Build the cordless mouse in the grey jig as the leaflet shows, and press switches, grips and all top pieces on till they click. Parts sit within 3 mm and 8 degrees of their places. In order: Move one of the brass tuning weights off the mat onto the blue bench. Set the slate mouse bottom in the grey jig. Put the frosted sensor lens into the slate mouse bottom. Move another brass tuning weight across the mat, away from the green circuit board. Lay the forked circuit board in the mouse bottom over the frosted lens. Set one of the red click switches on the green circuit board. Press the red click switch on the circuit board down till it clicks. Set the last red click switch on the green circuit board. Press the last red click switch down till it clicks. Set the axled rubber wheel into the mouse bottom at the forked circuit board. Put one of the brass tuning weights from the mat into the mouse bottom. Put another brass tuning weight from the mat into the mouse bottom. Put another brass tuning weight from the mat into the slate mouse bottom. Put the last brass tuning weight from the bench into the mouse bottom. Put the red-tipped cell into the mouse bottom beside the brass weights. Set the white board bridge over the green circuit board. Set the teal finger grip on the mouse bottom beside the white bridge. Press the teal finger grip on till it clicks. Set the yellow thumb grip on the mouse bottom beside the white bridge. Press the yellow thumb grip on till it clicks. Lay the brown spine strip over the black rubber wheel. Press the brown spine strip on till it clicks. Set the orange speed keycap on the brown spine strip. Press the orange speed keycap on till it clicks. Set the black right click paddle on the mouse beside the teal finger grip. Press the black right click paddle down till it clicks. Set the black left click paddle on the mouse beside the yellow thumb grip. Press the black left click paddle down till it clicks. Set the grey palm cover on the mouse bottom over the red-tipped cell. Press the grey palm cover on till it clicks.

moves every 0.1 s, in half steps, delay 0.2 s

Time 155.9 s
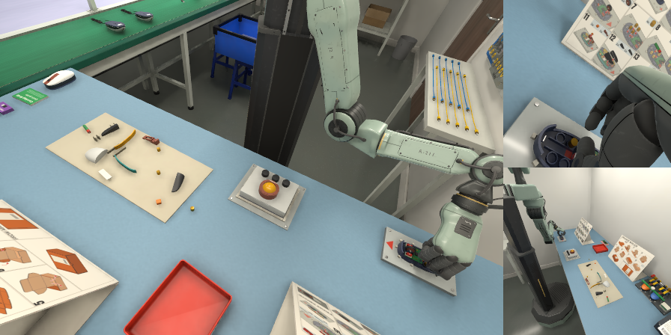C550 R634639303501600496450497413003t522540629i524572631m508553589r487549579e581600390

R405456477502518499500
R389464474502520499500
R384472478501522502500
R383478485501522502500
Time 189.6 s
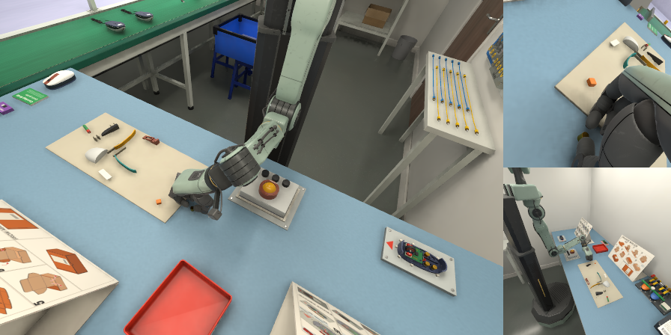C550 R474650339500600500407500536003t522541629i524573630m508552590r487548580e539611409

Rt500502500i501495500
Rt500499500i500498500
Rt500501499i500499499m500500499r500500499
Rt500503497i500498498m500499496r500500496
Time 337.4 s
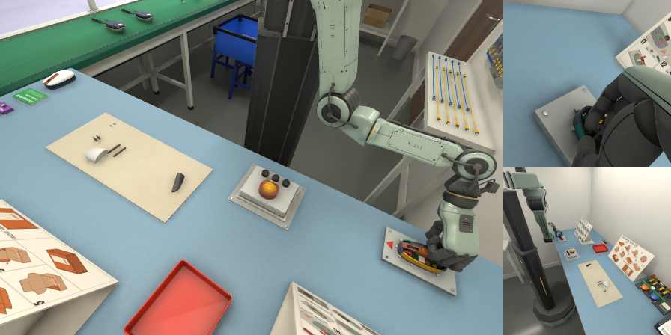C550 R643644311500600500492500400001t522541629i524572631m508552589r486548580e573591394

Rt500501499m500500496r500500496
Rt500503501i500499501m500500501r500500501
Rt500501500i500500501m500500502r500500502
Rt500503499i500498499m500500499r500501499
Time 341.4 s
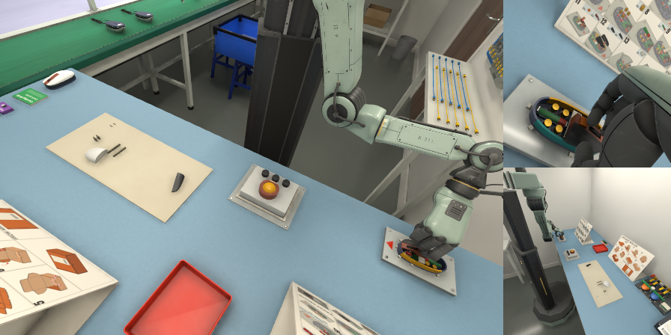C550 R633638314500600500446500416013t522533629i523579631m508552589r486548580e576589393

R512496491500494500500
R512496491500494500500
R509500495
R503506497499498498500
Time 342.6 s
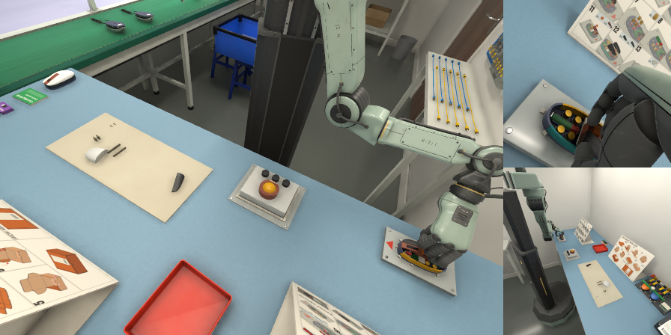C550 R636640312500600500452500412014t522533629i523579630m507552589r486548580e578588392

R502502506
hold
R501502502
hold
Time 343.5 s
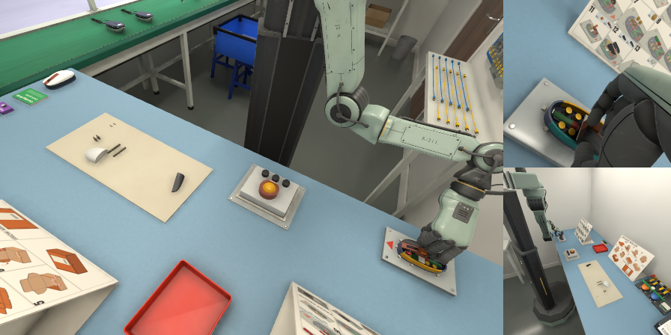C550 R637638313500600500451500413013t522534629i523579630m507552589r486548580e578589392

R482502509500508500500i501495500
R482502509500508500500t500501500i501495500
R482502509501508502500t500502500i500495500
R482502509501508502500t500502500i500495500
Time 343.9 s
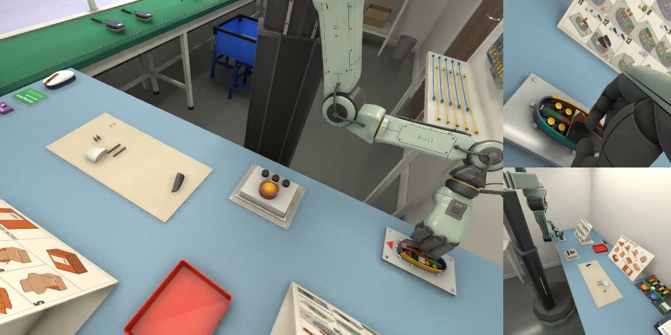C550 R633639315500600500446500416005t522538629i524573631m507552589r486548580e576589394

R484502508500506500500t500504500i500495500
R489500504t500504500i501495500
Rt500504500i501495500
R500500500t500504500
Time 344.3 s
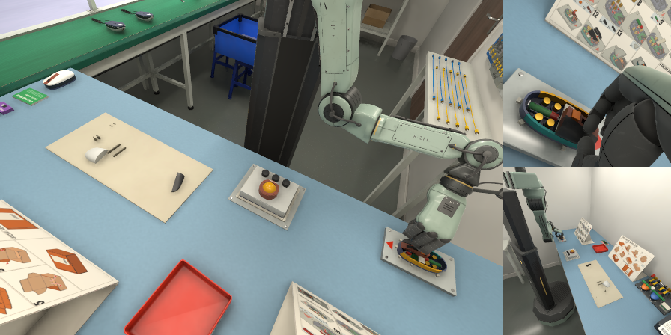C550 R629639317500600500442500418000t522541629i525567631m507552589r486548580e574590395

Rt500505500
R502500499t500501500i499505500
R507500497500488500500t500498499i499506499
R515500494500476500500
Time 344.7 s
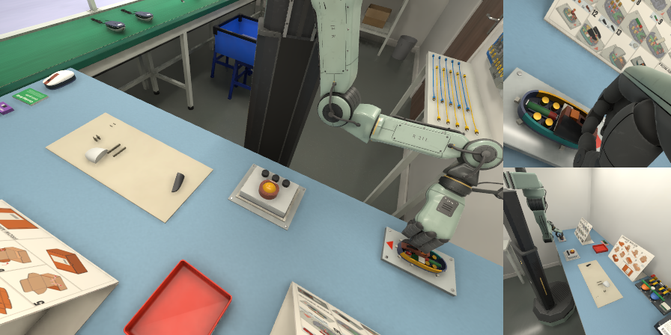C550 R629639317500600500442500418000t522546629i525563631m507552589r486548580e574591395

R517500493500472500500t500498500
R517500493500472500500
R517500493500472500500
R517500493499472498500
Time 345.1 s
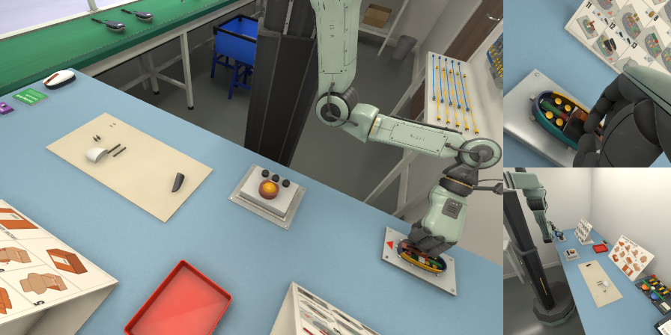C550 R632639316500600500457500410000t522544629i525569630m507552589r486548580e573591396

R517502493499472498500
R515502494500472500500
R517500493500472500500
R517500493499474498500
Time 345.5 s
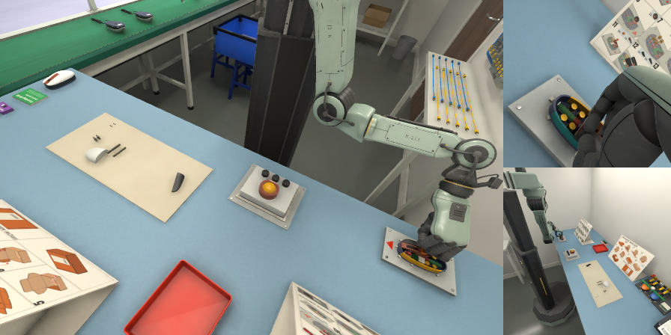C550 R635639314500600500475500403000t522543629i525569630m507552589r486548580e571592397

R509502495499484498500
R501506497
R500514500
R501520502
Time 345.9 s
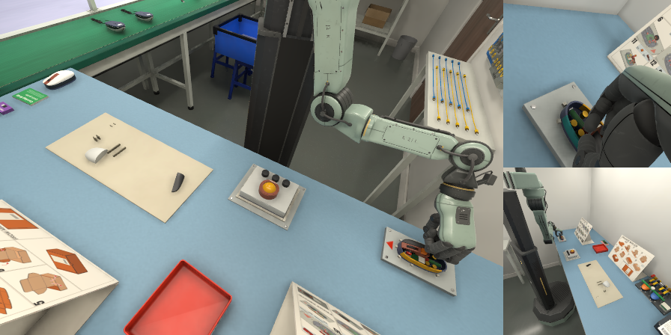C550 R639640313500600500493500400000t522543629i525569630m507552589r486548580e570592397

R501520502
R498514501
R496506501
R494502502
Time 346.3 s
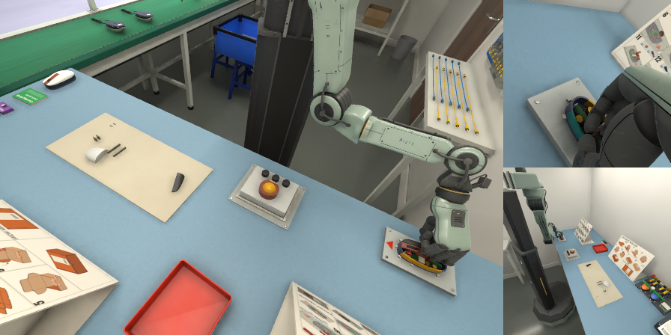C550 R639644313500600500493500400000t522543629i525569630m507552589r486548580e569592397

hold
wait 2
R499500498
R499500496
R498498494
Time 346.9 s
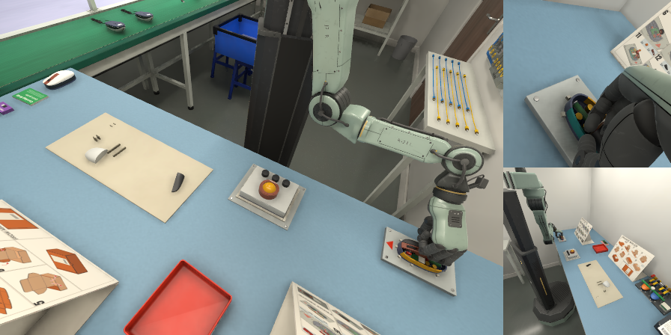C550 R638644314500600500493500400000t522543629i525569630m507552589r486548580e569593398

hold
hold
R503498503
R506492504t500502500i500499501
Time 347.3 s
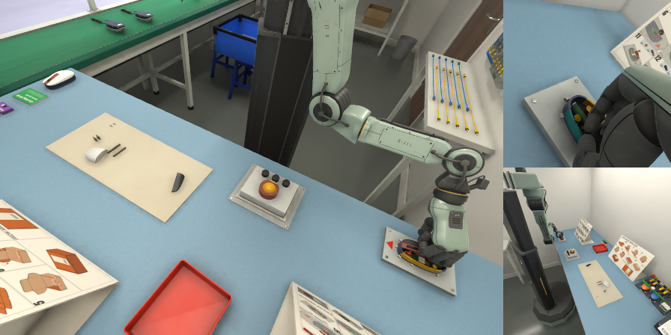C550 R638644313500600500493500400000t522543629i525569630m507552589r486548580e569592397

R505478502t500506500i500496501
R499466503500504500500i500495500
R482472509500530500500t500505500i501494500
R465484516500558500500t500501499i500497499
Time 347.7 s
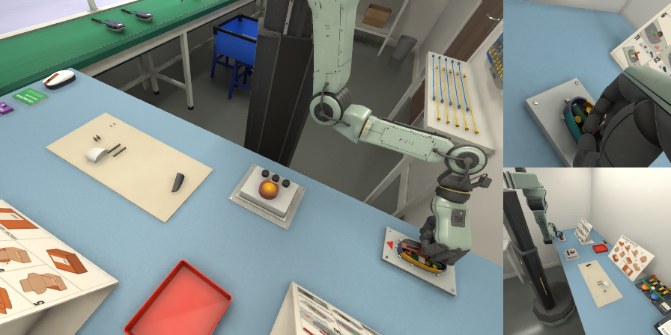C550 R638643313500600500493500400000t522544629i525569631m507552589r486548580e569592397

R457500517501570502500t501503498i501496498m501500497r500500497
R461510515501568502500t500503498m501500496r500500496
R476508509501542502500m500500496
R493502503501514502500t500502499m500500497r500501497
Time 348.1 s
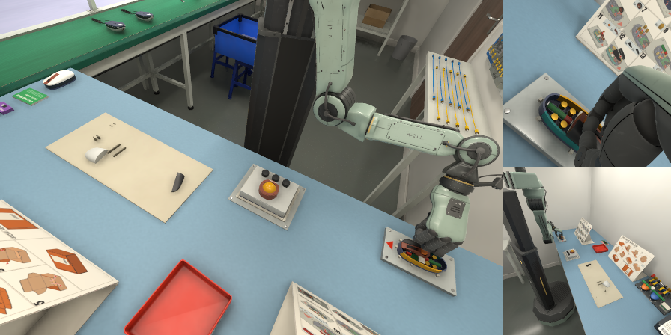C550 R632638316501600500458500409000t522549629i525564631m508552589r486548579e572591396

Rm500501497
Rr500501498
Ri500498499
R498508501
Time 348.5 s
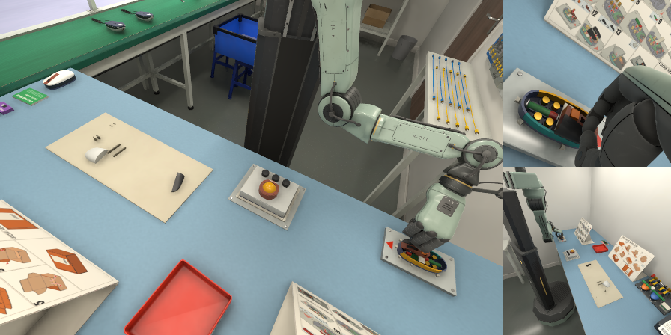C550 R629639317500600500442500419000t522549629i525564631m508552584r486549574e574590395

R498514501
R500518500
R500520500t500501499
R500520500i500499499
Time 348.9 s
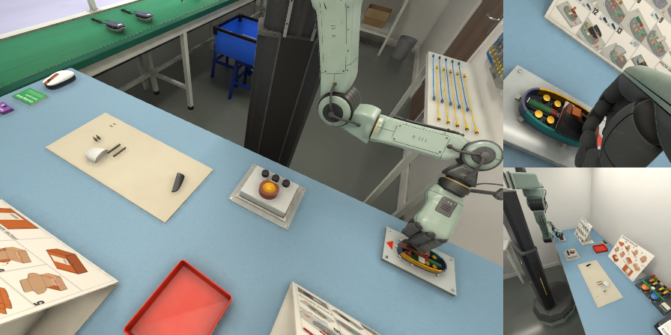C550 R629640317500600500442500419000t522549629i525564631m508553583r486549573e574591395

R500528500
R501532502i500500501
R501534502
R501534502t500501500i500501502
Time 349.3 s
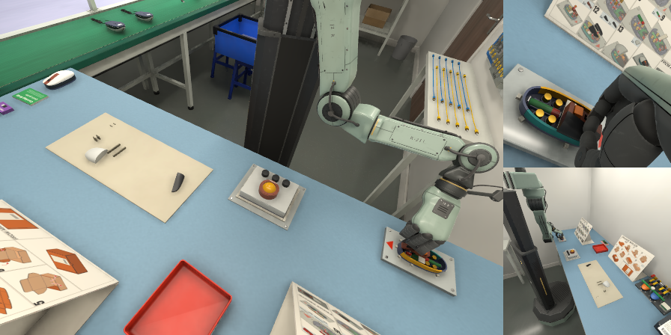C550 R629642317500600499442499419000t522548628i526563628m508553583r486549573e574590395

R501532502
R501520502
R501508502
R502496499
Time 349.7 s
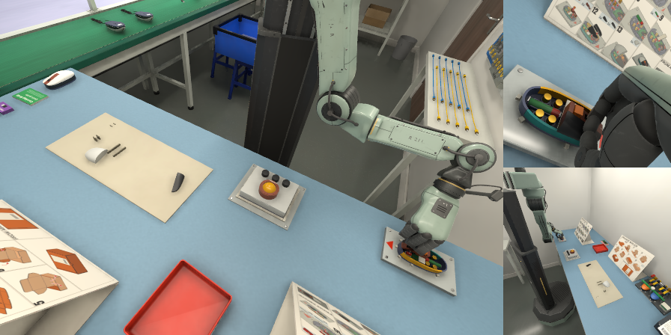C550 R629642317500600497441498419000t522548627i526563627m508553583r486549573e574591395

R500486500
R500482500
R501484502
hold
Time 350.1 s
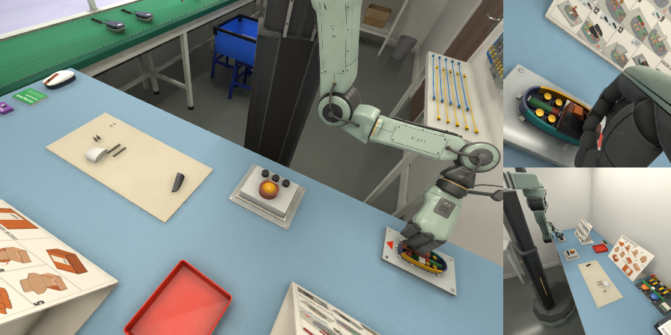C550 R629641317500600499442499419000t522548628i525564630m508553583r486549573e574591395

Ri500499500
hold
hold
R490478497500502500500
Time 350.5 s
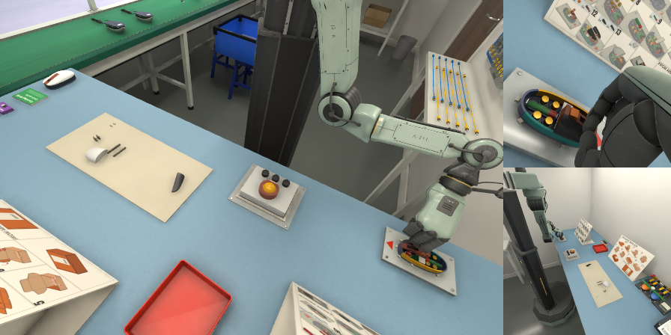C550 R629639317500600500442500419000t522548628i525564630m508553583r486549573e574590395

R478454493500504500500t500497500i499503500m500499501r500500501
R449446484501508502500t500489502i498511501m500499505r500499504
R417450474501514502500t500484502i498516501m500500503r500499506
R399460471503518501500i498513500m500500503
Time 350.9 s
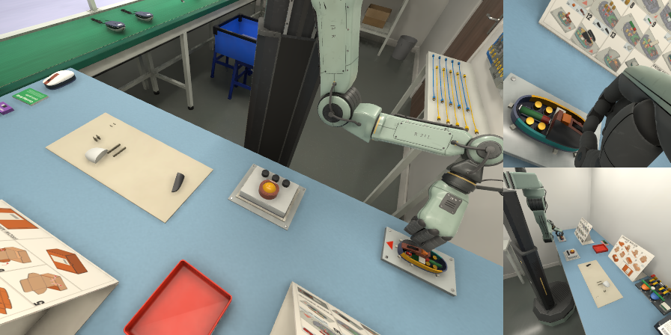C550 R627634317500600500441500419000t522547628i525565630m508553583r486549574e574591395

R394470475503518503500t500493500m500500503
R391476480501518504500t500498499
R388480483501518504500
R386486488501518504500i500499500
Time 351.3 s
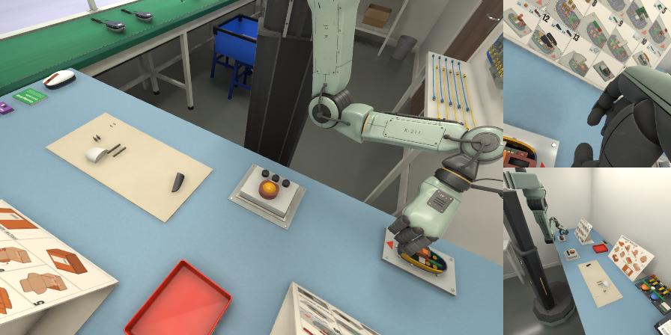C550 R606625311499600502432501427015t522532630i523581631m508552587r486548579e567592394

R386488495501518504500
R386490499502520506500
R387492503502520506500
R387494507501518504500
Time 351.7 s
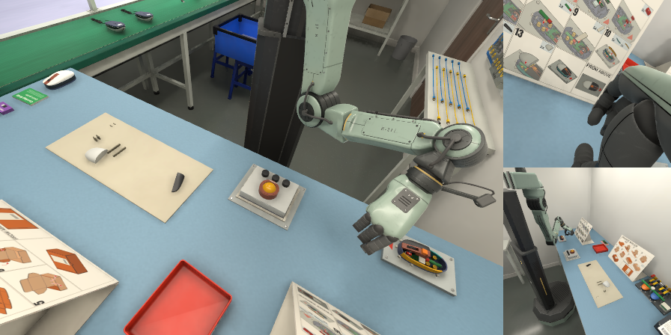C550 R585621308499600503423501436015t522532629i523581630m508552589r486548579e559594396

R387496512501518504500
R387498518503520503500
R386498523503520503500
R388500526501518504500
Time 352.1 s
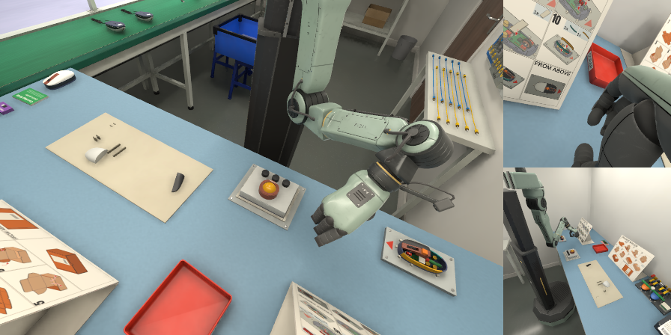C550 R556619310497600505414500449015t522532629i523580630m508552589r486548579e552596399

R392502531502518506500
R392504538504520505500
R394504541503520503500
R395506545503520503500
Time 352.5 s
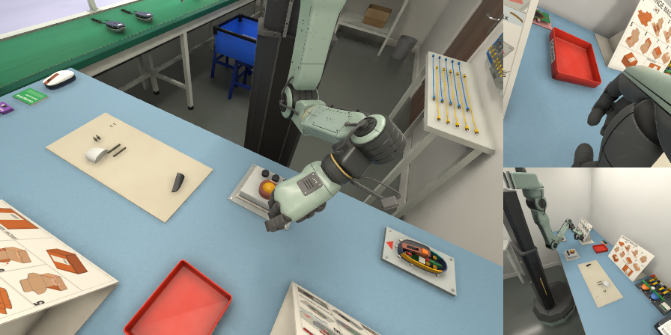C550 R532619316497600507408500462015t522532629i523580630m508552589r486548579e547597404

R397508549503520503500
R399510554503520503500
R402512557504520505500
R406514562504520505500
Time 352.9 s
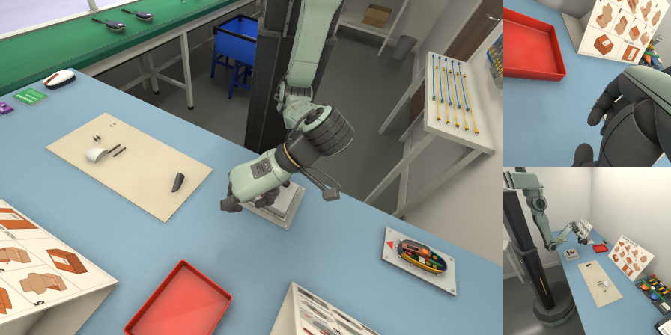C550 R508620326498599510403501476015t522532629i523580630m508552589r486548579e544597409

R409518565503520503500
R411522569503520503500
R415526574503522503500
R420530576503522503500
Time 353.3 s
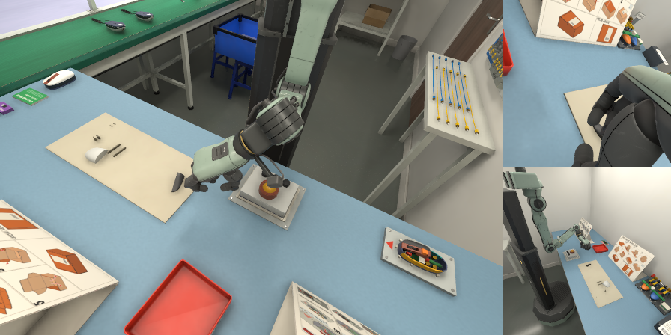C550 R487623339500599513400501491015t522532629i523580630m508552589r486548579e543597414

R425538577505520502500
R433550575505518502500
R443562569503518503500
R464560546503512503500
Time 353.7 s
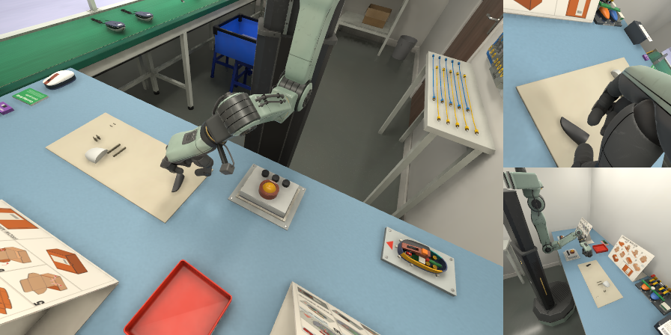C550 R469629356502599515400501507015t522532629i523580630m508552589r486548579e545597417

R483550524503506503500
R495530508
hold
hold
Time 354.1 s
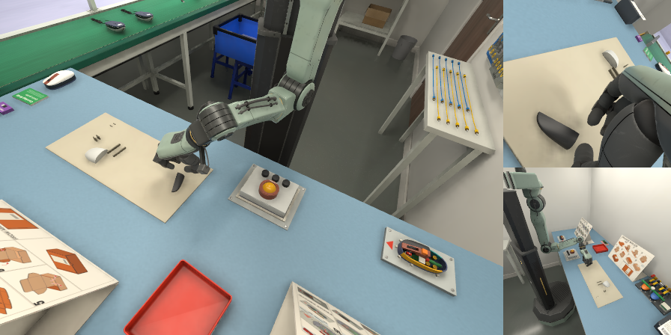C550 R461640366503599517401500516015t522532629i523580630m508552589r486548579e547597419

hold
R497518499
R497532497
R499532498
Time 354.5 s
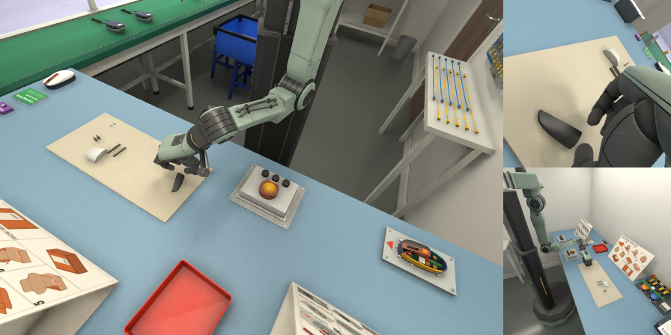C550 R461643367502598517401499517015t522532629i523580630m508552589r486548579e547597420

R500524500
R501518502
R500512500
R500506500
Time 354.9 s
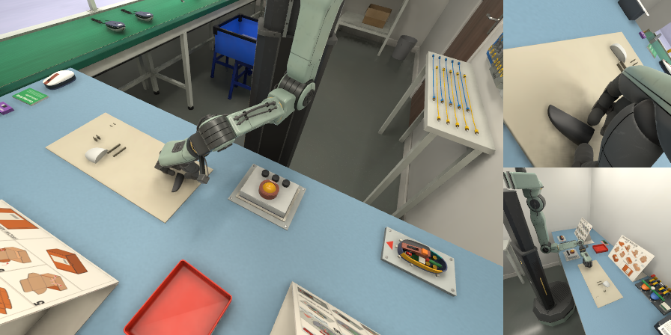C550 R460649366502598518401499517015t522532629i523580630m508552589r486548579e547597420

hold
Rt500502500i500499500
Rt500505500i500495501
hold
Ri500495500
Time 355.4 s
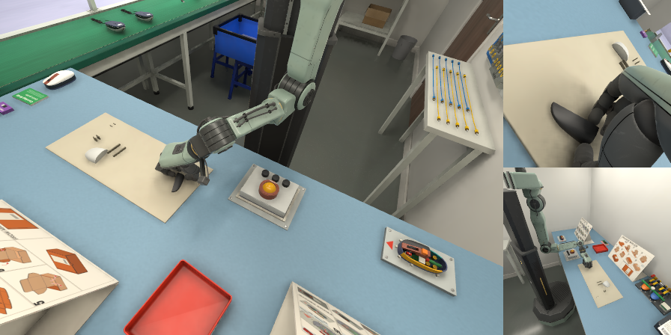C550 R460651367502598517401499517015t522532629i523580630m508552589r486548579e547597420

Ri501494500
Rt500502500
Rt500502500i500495500
Rt500499499i500499499
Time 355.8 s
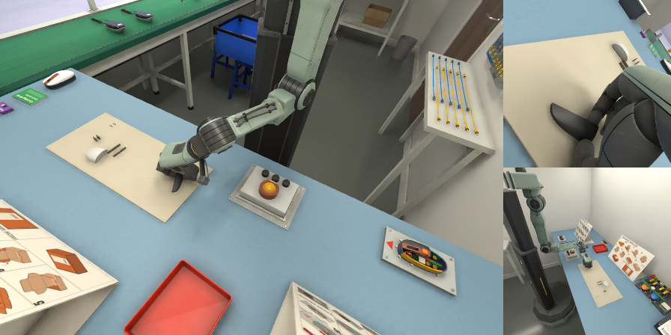C550 R460650367502598517401499517008t522537629i524575631m508552589r486548579e547597420

Rt501501498i501497498m500500497r500500497
Rm500500496r500500496
Rt501504499i501497499
R500498500i500497499m500500496r500500497
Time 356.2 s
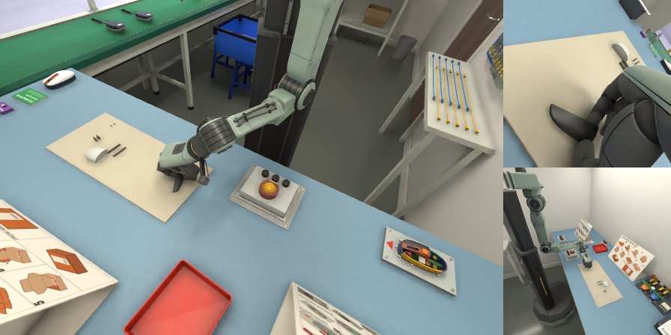C550 R460651367502598517401499517007t522536629i524573631m508552589r486548579e547597420

R500496500m500500496r500500497
R500488500t500503499i500496499m500500496r500500497
R500478500m500500496r500501497
R500466500
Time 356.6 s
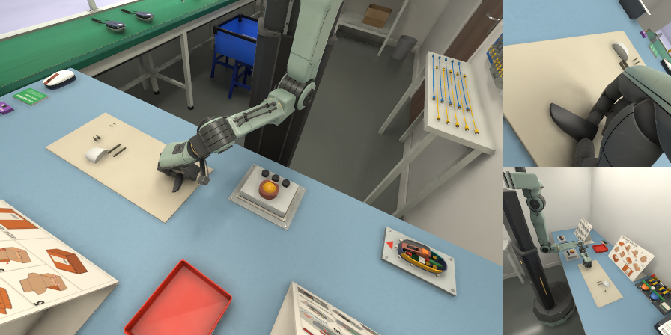C550 R460650367502598517401499517006t523537628i524572630m508552584r486548575e547597420

R499462498m500501498r500501498
R500476500
Rt500504499m500501499r500501498
hold
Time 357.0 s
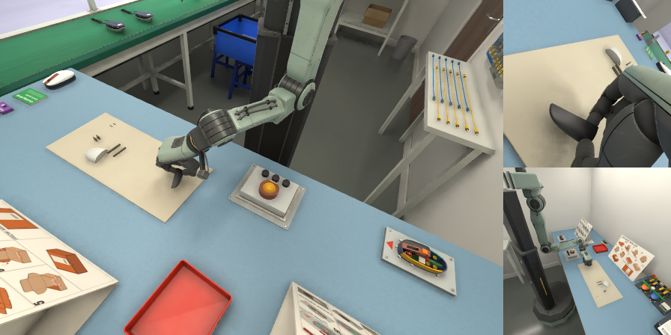C550 R460644367502598517401499517006t522537628i524572631m508553579r486549571e547597420

hold
R509478495500494500500
R518454486501484497500
R541444473502468495500
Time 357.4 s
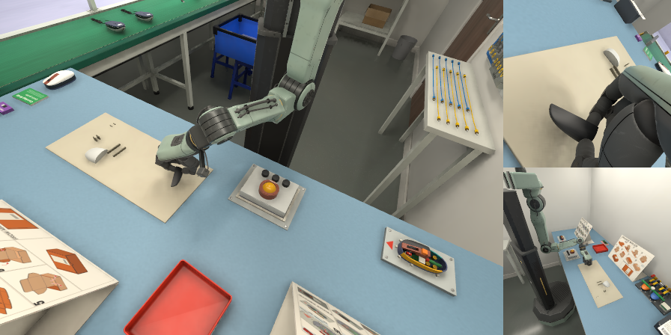C550 R460643367502598517401499517006t522537629i524572631m508554578r486550569e547597419

R562446461504452494500
R574454454503444492500
R578464452505442492500
R578472452505440492500
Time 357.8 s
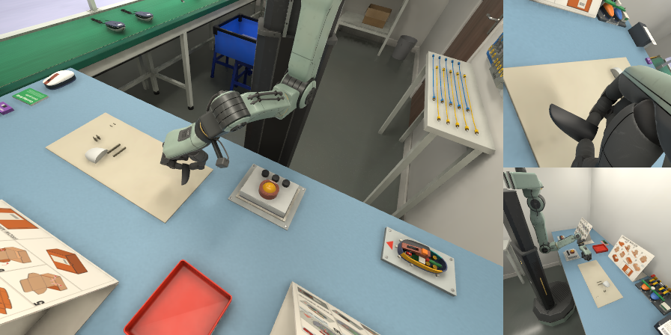C550 R469632361500598519400501493006t522537629i524572631m508554578r486550569e549597422

R581478454503438490500
R583482455503438490500
R584484457503438492500
R584486457503438492500
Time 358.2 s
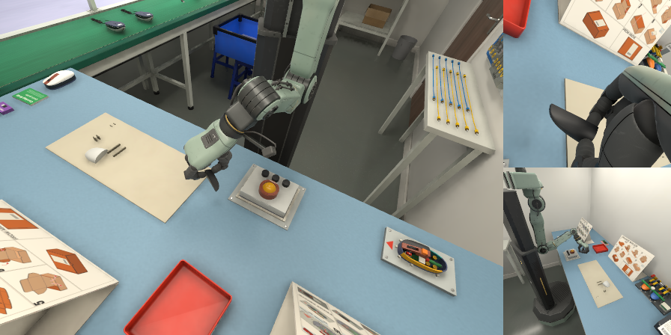C550 R486625351496597522414508450006t522537629i524572631m508554578r486550569e550597428

R584488457503438492500
R585490458503438492500
R585492458503438492500
R585492460503438490500
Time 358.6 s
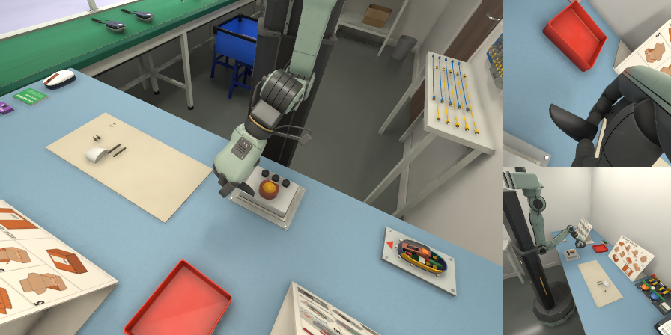C550 R505621342489597522446513417006t522537629i524572631m508554578r486550569e549596430

R586494462501438491500
R586496462501438491500
R586496462502438493500
R586498462502438493500
